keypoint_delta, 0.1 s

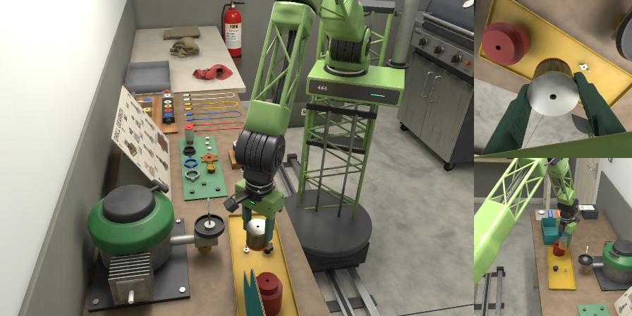R 49 686 722, 0 100 0, -76 0 65, 56. Base. Camera 842, 0 54 84, 100 0 0

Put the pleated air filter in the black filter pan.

R480451513496500504504500496 B500500500
